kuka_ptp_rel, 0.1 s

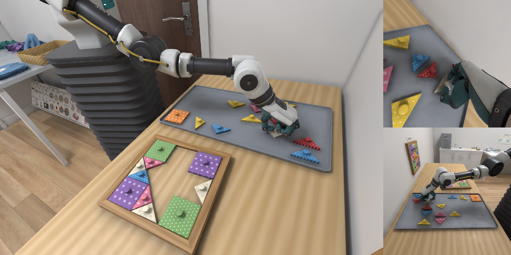R joints 49 7 40 2 -49 5, 679 -324 14, 0 0 -100, 99 -16 0, 10, tips 17 29 107, 18 65 108, 6 43 74, -10 40 66, -21 39 59. Torso joints 335. Base. Camera 509 -783 440, -17 74 -65, 99 13 -11

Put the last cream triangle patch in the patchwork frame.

PTP_REL {A1 -0.07, A2 -0.01, A3 0.07, A4 0.00, A5 0.01, A6 0.01}
GRIP(9.7)
